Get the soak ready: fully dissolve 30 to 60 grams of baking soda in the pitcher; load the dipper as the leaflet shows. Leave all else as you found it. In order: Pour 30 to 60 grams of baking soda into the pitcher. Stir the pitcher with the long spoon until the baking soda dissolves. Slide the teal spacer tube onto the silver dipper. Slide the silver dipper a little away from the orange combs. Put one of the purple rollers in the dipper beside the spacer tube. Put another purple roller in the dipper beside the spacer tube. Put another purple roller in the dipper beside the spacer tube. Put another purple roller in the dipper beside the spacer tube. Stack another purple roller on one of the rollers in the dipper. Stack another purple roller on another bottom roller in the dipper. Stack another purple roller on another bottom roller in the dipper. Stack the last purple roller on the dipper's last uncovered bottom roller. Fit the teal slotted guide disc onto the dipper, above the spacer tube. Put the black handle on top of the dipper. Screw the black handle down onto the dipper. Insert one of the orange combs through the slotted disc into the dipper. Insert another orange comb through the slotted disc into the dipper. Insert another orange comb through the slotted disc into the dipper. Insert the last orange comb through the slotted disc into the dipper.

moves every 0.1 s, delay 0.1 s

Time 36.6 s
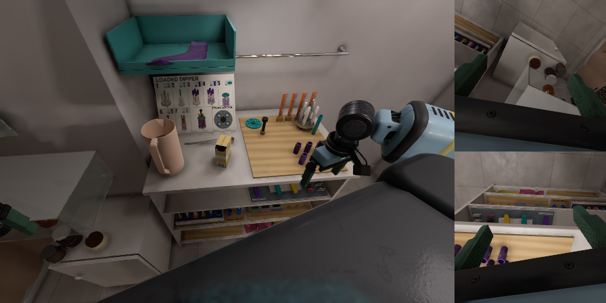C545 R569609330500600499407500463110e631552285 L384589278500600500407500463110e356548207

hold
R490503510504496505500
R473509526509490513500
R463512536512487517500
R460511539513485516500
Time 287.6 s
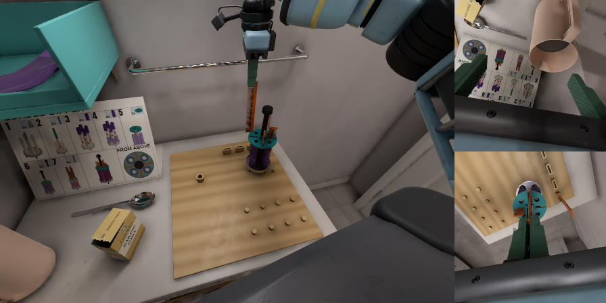C545 R514551364503600500506500600003e573509318 L391548259484590540407500463110e359545191

R511502497500506500500e511500498
R507503499
hold
hold
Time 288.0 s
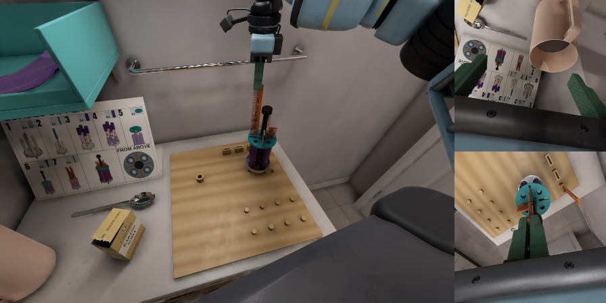C545 R517552364503600500512500599003e576510318 L391548259484590540407500463110e359545191

hold
R500502500500500501500
R501504501
R501504501500501501500
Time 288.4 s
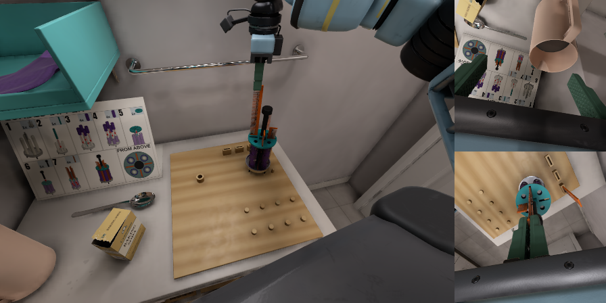C545 R517553364502600500512500599003e577510318 L391548259484590540407500463110e359545191

R501504500
R500504500
R500504500
R500504500
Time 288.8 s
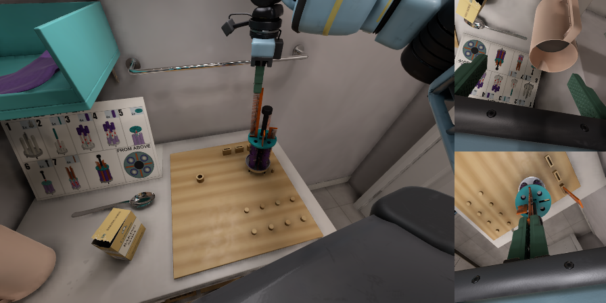C545 R517555364502600500512500599003e578511318 L391548259484590540407500463110e359545191

R500504500
R500503500
R500502500
hold
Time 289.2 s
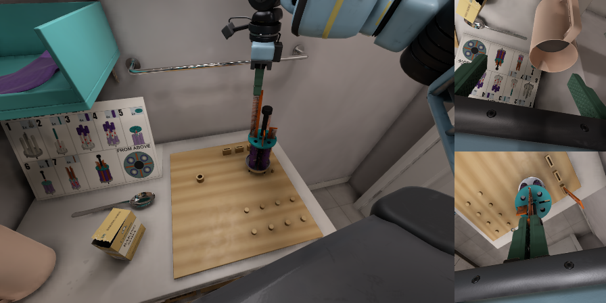C545 R518556364502600500512500599003e578512318 L391548259484590540407500463110e359545191

hold
hold
R500516500
R501532500
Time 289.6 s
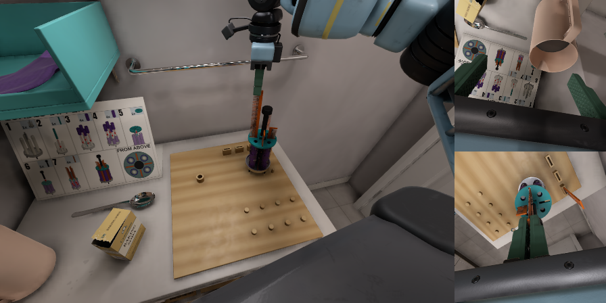C545 R517559364502600500512500599003e578513318 L391548259484590540407500463110e359545191

R502538500500500500500
R501536500e507513502
R501536500e504511502
R501534500
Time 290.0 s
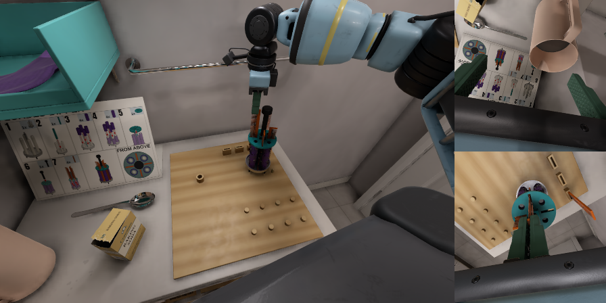C545 R518575364502600500512500599003e581519320 L391548259484590540407500463110e359545191

R501529500
R501523500
R500514500
R500507500500500500513
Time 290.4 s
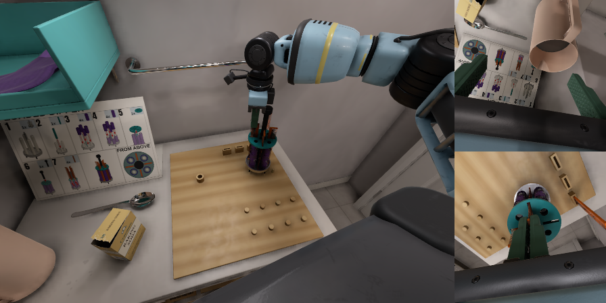C545 R518585363502600500512500599003e582523320 L391548259484590540407500463110e359545191

R500503500
hold
hold
hold
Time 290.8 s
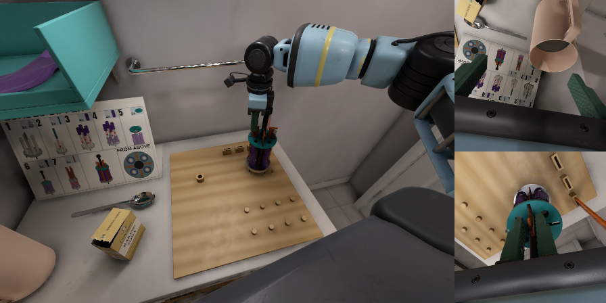C545 R518586363502600500512500599016e582524320 L391548259484590540407500463110e359545191

hold
R495485502500494500500
R491472505500488500512
R491476509501478500500
